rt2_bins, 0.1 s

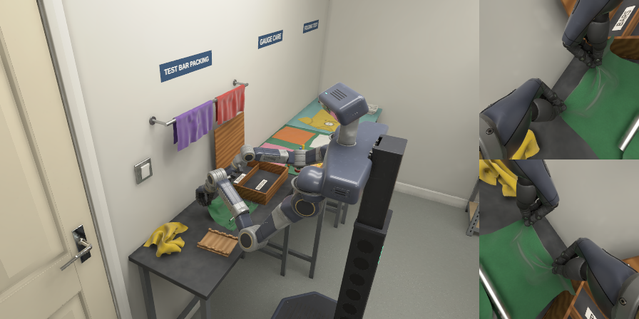R 598 -67 879, -2 -1 -100, 90 43 -2, 0, tips 16 43 126, 22 53 126, 6 50 127, -13 47 122, -28 49 110. L 604 69 877, -1 0 -100, -90 43 1, 0, tips 12 -49 123, 21 -48 125, 1 -50 126, -13 -47 121, -28 -49 109. Base. Camera -173 1129 1831, 44 -76 -48, -86 -50 1

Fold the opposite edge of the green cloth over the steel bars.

0 123 129 134 128 128 128 255 128 128 128 128 128 128 128 128 128 128 128 128 128 128 128 123 129 134 128 128 128 255 128 128 128 128 128 128 128 128 128 128 128 128 128 128 128 128 128 128
